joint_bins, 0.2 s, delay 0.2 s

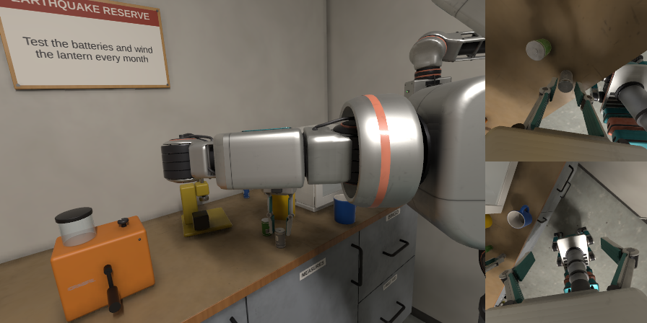R joints 124 10 -91 94 -95 113 -132, 419 10 319, 0 0 -100, 0 -100 0, 144. L joints 99 91 -103 133 -128 115 -7, 306 461 65, -15 4 -99, -19 -98 -1, 42. Torso joints 289. Camera -413 406 440, 96 22 -19, 20 -98 -8

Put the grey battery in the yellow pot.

128 128 128 128 128 128 128 255 128 128 128 128 128 128 128 4 128
